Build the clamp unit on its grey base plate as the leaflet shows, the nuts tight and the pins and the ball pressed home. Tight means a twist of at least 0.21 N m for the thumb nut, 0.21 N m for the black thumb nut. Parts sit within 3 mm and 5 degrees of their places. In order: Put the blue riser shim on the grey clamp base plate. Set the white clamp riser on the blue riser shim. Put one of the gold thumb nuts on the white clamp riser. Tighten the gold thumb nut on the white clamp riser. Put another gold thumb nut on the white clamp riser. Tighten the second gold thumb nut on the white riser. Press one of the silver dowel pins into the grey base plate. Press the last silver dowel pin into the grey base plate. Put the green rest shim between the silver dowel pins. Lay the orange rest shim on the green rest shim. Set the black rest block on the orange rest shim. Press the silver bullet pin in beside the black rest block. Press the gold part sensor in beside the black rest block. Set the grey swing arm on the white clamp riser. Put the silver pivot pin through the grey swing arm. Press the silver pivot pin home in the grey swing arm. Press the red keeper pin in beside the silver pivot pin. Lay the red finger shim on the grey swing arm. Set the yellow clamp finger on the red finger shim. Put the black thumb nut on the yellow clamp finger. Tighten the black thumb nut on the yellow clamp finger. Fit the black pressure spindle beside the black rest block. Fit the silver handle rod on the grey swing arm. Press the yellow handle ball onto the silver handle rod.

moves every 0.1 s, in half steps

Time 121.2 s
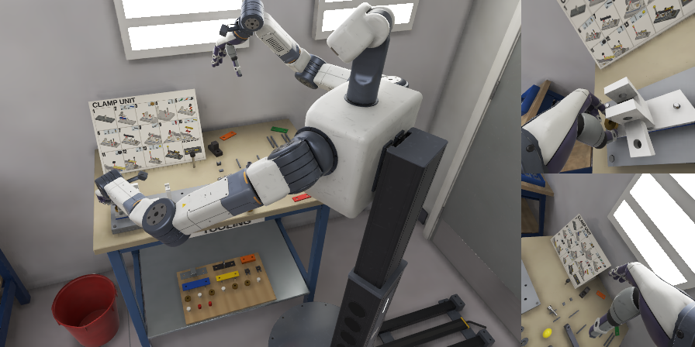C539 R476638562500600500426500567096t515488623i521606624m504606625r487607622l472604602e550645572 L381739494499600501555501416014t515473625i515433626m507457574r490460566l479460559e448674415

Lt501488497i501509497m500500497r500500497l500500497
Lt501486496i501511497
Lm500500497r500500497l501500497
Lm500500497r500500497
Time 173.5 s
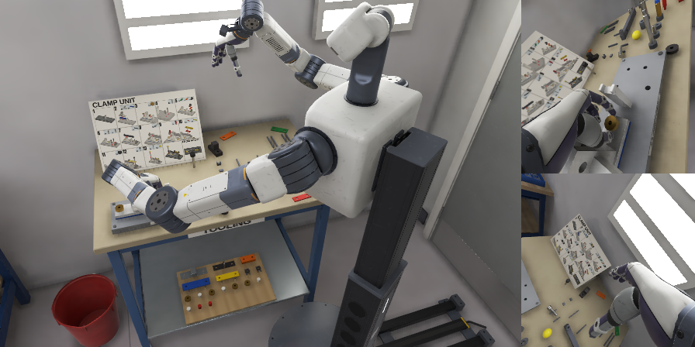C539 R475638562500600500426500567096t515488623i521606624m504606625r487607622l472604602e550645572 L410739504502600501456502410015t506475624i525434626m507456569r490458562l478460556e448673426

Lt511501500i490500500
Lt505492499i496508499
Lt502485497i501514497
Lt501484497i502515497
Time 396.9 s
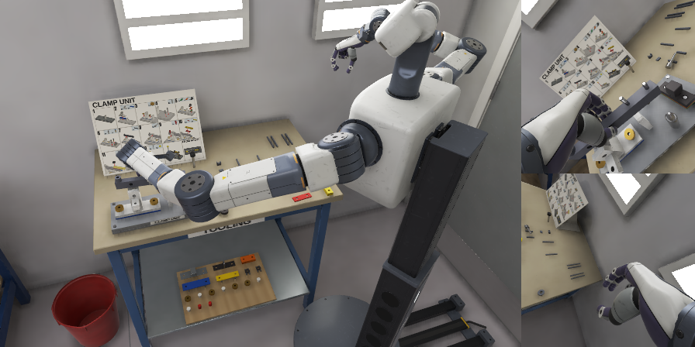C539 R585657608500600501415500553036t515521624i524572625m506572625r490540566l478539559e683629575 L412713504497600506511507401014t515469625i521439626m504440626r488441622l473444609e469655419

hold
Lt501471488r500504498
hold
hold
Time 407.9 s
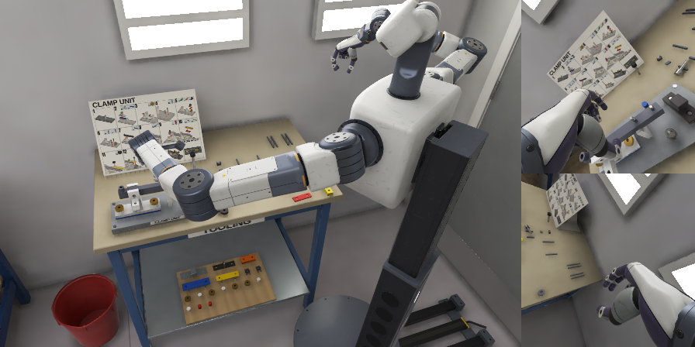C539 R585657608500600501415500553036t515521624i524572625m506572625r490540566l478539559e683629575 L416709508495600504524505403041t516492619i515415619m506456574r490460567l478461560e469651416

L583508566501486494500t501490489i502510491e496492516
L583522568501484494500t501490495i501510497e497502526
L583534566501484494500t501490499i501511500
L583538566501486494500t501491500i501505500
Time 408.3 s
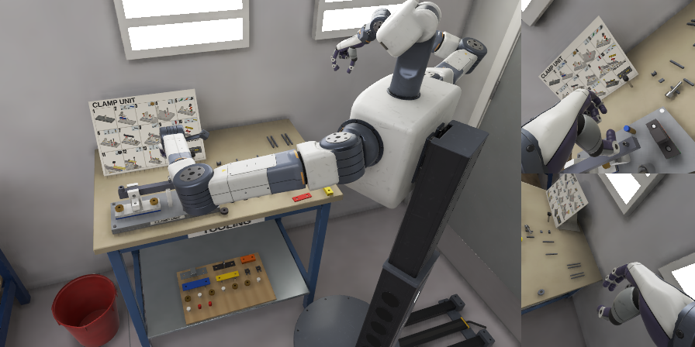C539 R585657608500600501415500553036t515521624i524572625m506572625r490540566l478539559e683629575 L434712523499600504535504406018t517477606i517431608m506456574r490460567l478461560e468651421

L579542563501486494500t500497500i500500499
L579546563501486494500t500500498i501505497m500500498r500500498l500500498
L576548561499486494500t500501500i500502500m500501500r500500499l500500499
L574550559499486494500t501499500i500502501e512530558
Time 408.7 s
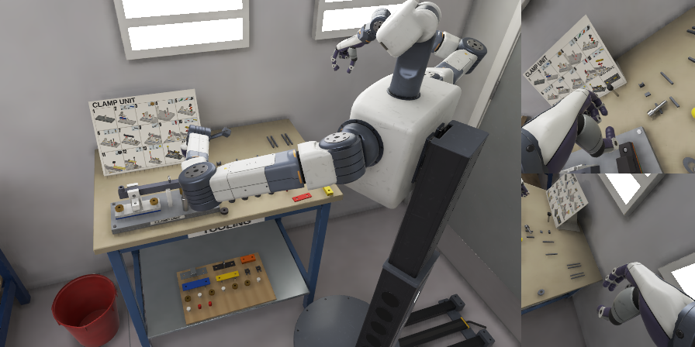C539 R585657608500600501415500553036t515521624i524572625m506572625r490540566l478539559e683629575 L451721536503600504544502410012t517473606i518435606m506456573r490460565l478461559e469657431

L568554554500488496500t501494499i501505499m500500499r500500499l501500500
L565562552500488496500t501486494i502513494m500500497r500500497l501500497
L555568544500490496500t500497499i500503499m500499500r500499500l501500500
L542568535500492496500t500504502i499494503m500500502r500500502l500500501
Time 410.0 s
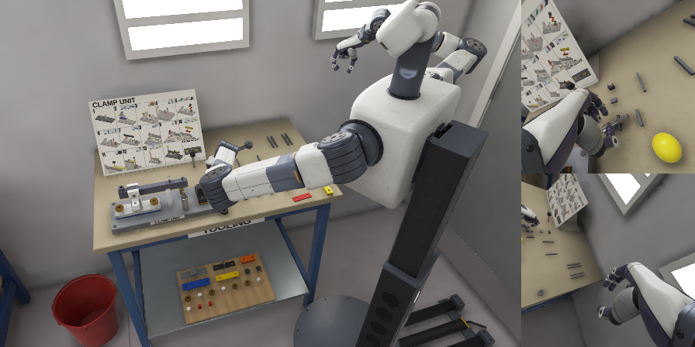C539 R585657608500600501415500553036t515521624i524572625m506572625r490540566l478539559e683629575 L468747550507600504554500416010t518471606i518435608m506457574r490460566l479461559e478673448

L500510500
L502520500
L502528500
L500530500e507508507
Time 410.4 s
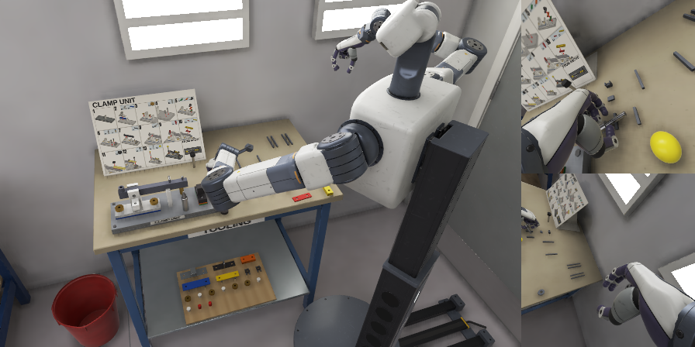C539 R585657608500600501415500553036t515521624i524572625m506572625r490540566l478539559e683629575 L468750550507600504553500415010t518471606i518435608m506457574r490460566l479461559e480675448

L498526500e505504507
L500516500
hold
hold
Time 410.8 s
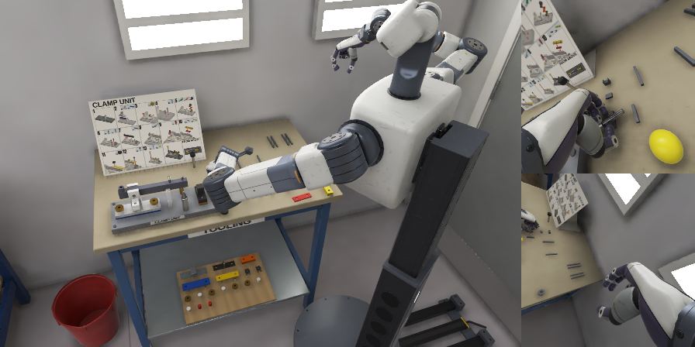C539 R585657608500600501415500553036t515521624i524572625m506572625r490540566l478539559e683629575 L468753549507600504554500416009t518470605i518435608m506457574r490460566l479461559e480675449

L500506500t500501501
hold
Lt500502502
Lt500496501i501505500
hold
Li500505500
Li500505500
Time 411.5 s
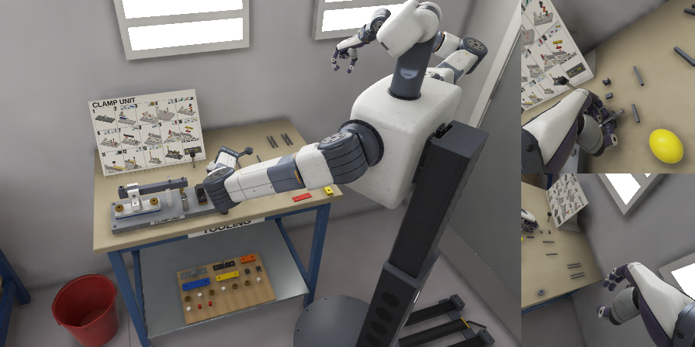C539 R585657608500600501415500553036t515521624i524572625m506572625r490540566l478539559e683629575 L468753549507600504554500416004t517467605i518440608m506457574r490460566l479461559e480675449

Li500505500
Lt500502501i501505500
Lt500503501i501505500
Lt500500501i500501499
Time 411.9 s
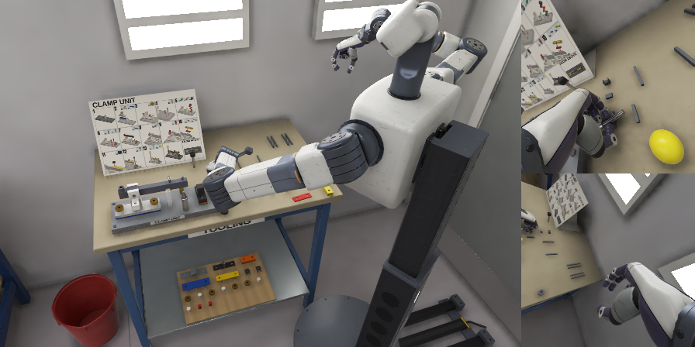C539 R585657608500600501415500553036t515521624i524572625m506572625r490540566l478539559e683629575 L468753550507600504554500416002t517468605i519445609m506457574r490460566l479461559e480675449

Lt500497500i500502498m500500499r500500499l500500499
Lt501494499i501503497m500500497r500500497l500500497
Li501505497l501500497
Lt501495499i501506497m500500497r500500497
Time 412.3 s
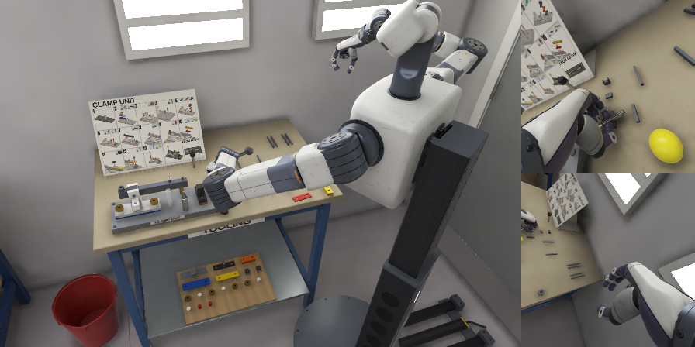C539 R585657608500600501415500553036t515521624i524572625m506572625r490540566l478539559e683629575 L468753549507600504554500416000t518465605i519445608m506457572r490460563l479461557e480675449

Lm500500497r500500497l501499498
Lm500500497l500500498
Lm500500497r500500497l500500498
Lm500500497l500500498
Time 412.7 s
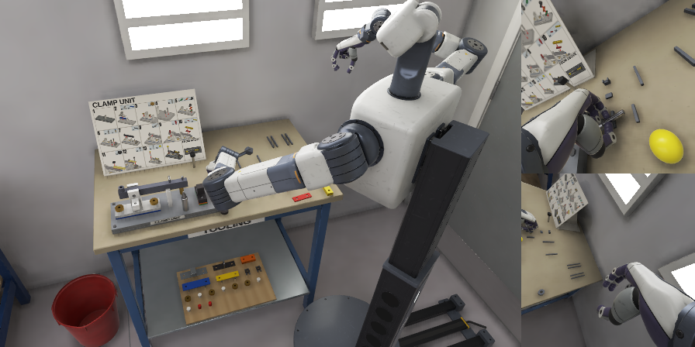C539 R585657608500600501415500553036t515521624i524572625m506572625r490540566l478539559e683629575 L468753549507600504554500416000t518465605i519445608m506456568r490460560l479460554e480675449

L500502500m500500497r500499497l500499498
L500498500
L500492502m500500497l500499498
L500486502m500499498r500499499
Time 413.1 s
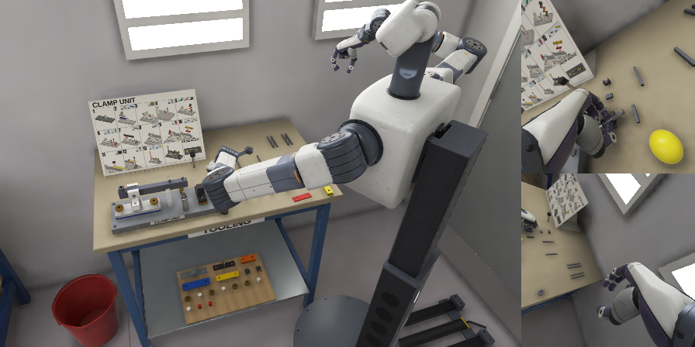C539 R585657608500600501415500553036t515521624i524572625m506572625r490540566l478539559e683629575 L468753550507600504553500416000t518465606i519445608m506456564r490459557l478459552e480675449

L500480500
L500480498
L500480500t501495497m500499499r499499499l500499499
L500482500
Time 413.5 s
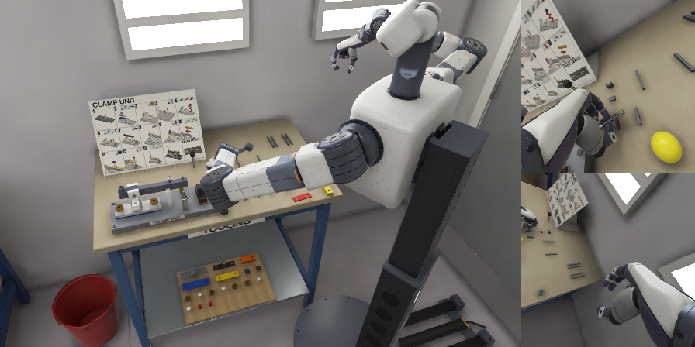C539 R585657608500600501415500553036t515521624i524572625m506572625r490540566l478539559e683629575 L468749550507600504554500416000t518465606i519445608m506455563r490458556l478458551e479674448

hold
L500496500
hold
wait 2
L500486500
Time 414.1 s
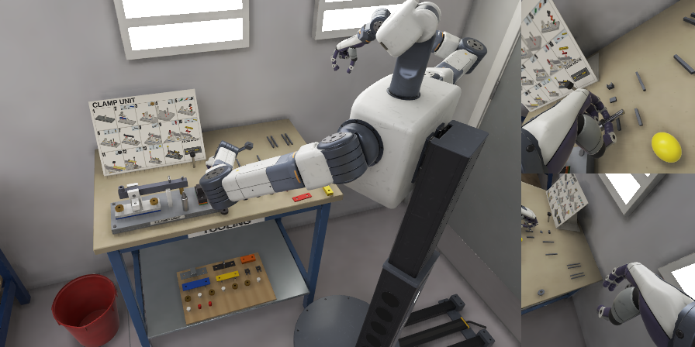C539 R585657608500600501415500553036t515521624i524572625m506572625r490540566l478539559e683629575 L468748549507600504554500416000t518465605i519445608m506455563r490458556l478458551e479673448

L498468498500498500500
L491438491500496500500
L484414482498490500500e475458475
L469404468498484500500e470450466
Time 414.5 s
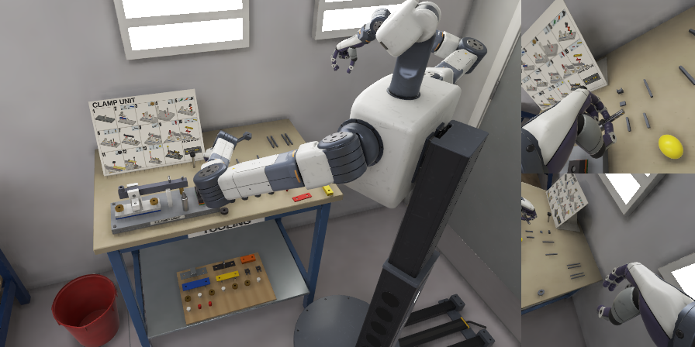C539 R585657608500600501415500553036t515521624i524572625m506572625r490540566l478539559e683629575 L466734547507600504558500418000t518465605i519445608m506455563r490458556l478458551e475668444

L457406457496476500500
L444420445496468500500
L436430438496464502500
L433448432494462501500
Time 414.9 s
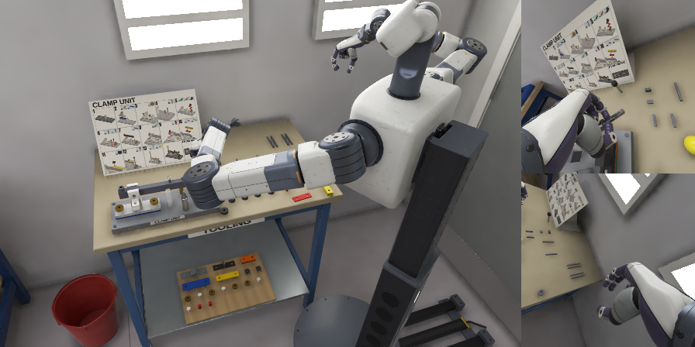C539 R585657608500600501415500553036t515521624i524572625m506572625r490540566l478539559e683629575 L456720537505600504572499431000t518465605i519445608m506455563r490458556l478458550e471660435

L431458432494462499500e488470460
L429466432496462500500
L429474432496462502500
L431480432496460502500
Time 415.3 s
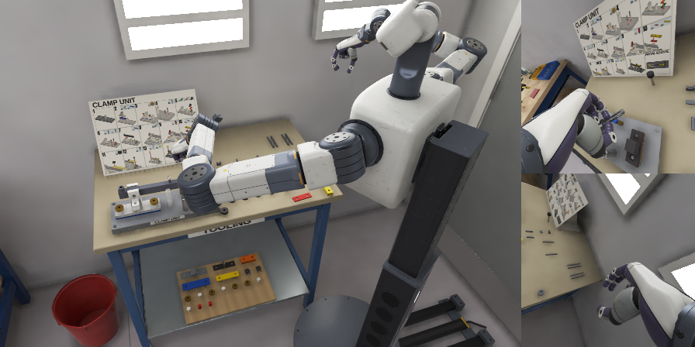C539 R585657608500600501415500553036t515521624i524572625m506572625r490540566l478539559e683629575 L440712521504600502590497456000t518465605i519445608m506455563r490458556l478458550e469656427

L431484432496460502500
L431486432496460502500
L431490432496462502500e498486478
L431492434496462502500e498486484
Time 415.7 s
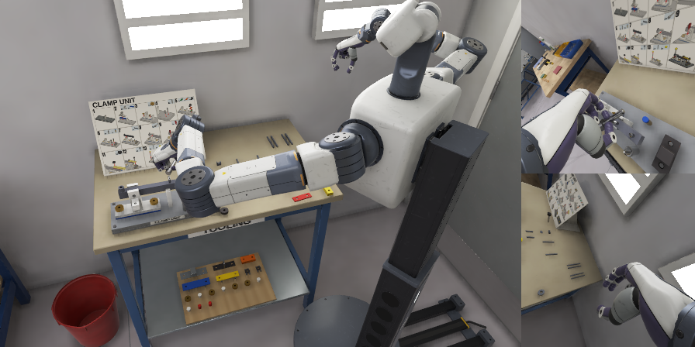C539 R585657608500600501415500553036t515521624i524572625m506572625r490540566l478539559e683629575 L426709507503600501598497483000t518465605i519445608m506455563r490458556l478458550e469654422

L431496434496462502500e497486490
L435504434496462502500
L435508434498462504500
L437518437498464504500
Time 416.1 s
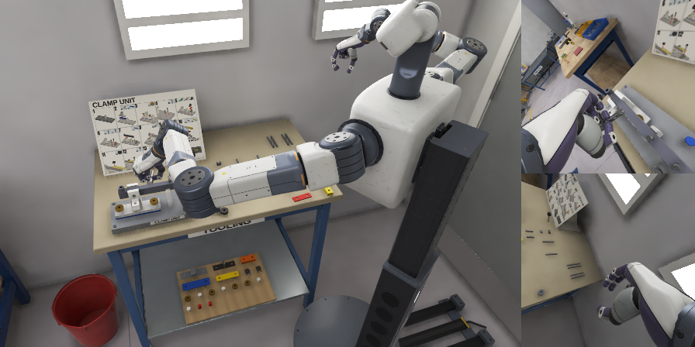C539 R585657608500600501415500553036t515521624i524572625m506572625r490540566l478539559e683629575 L412710494502600499600498510000t518465605i519445608m506455563r490458556l478458550e468652420

L436530438498464504500
L446548448498470502500t500495497i501505498r500499500
L457560457498476502500
L475562473498484502500
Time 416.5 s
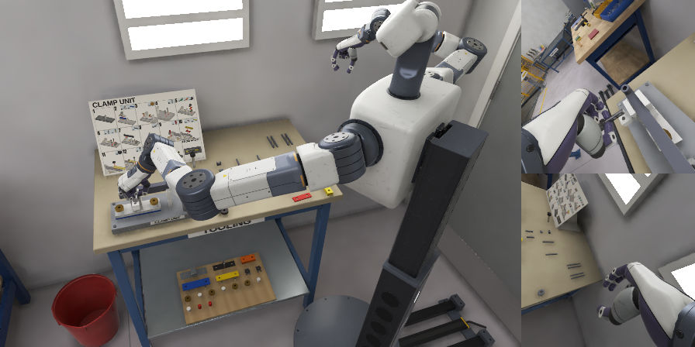C539 R585657608500600501415500553036t515521624i524572625m506572625r490540566l478539559e683629575 L402720483501600498596499529000t518464605i519445608m506455563r490457556l478458550e469656421

L487554487
L494538495500496502500
L498524500
L500512500
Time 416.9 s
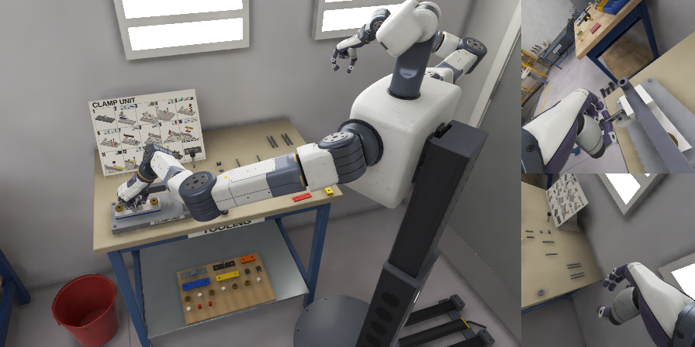C539 R585657608500600501415500553036t515521624i524572625m506572625r490540566l478539559e683629575 L400728482501600498595500532000t518464605i519445609m506455563r490457556l478458550e470659424

hold
hold
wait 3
L500498504498500500500
L499498506498498500500
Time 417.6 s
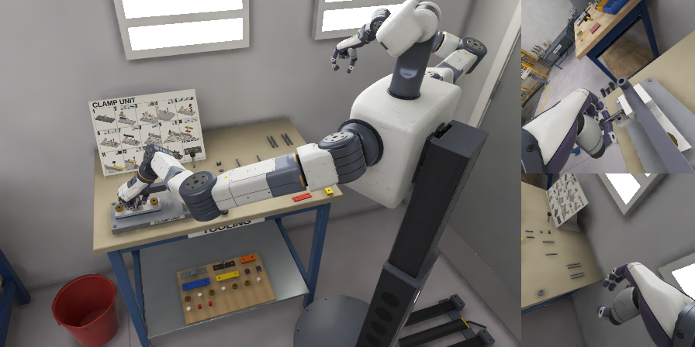C539 R585657608500600501415500553036t515521624i524572625m506572625r490540566l478539559e683629575 L401728483501600497595500532000t518464605i519445609m506455563r490457556l478458550e470660425

L501498506
L500498504498498500500
L500498504
L498500504e497492508
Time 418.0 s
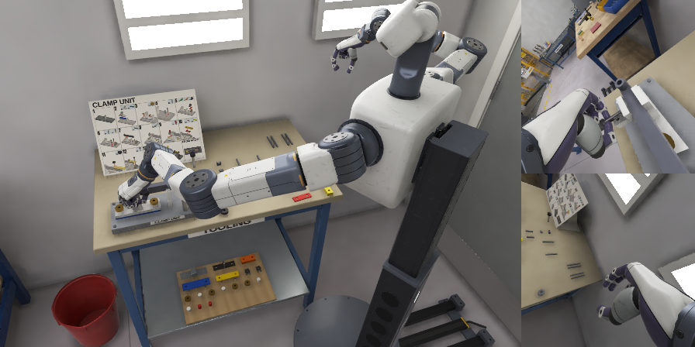C539 R585657608500600501415500553036t515521624i524572625m506572625r490540566l478539559e683629575 L401728484501600496594500533000t518464605i519445609m506455563r490457556l478458550e470660426

L500500504
L500498504
L500500504
hold
